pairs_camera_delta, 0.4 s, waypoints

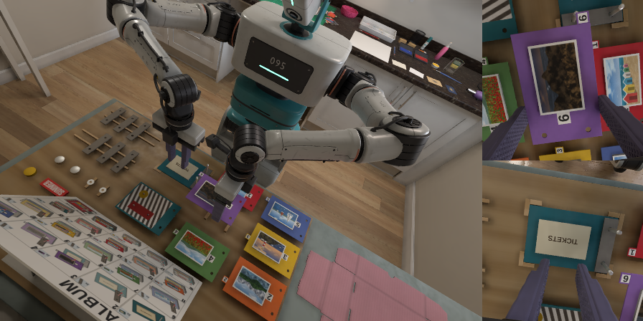R -189 -1 701, -22 57 79, 86 50 -12, 36. L -42 118 652, -22 58 79, 47 -64 61, 95. Camera 684, 23 -58 -78

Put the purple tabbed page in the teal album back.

R: position x=-164 y=-21 z=+6 rotation rx=+0.1 ry=-0.2 rz=+0.2 | L: position x=-62 y=-69 z=+37 rotation rx=+0.1 ry=-0.1 rz=+0.1 grip=-10
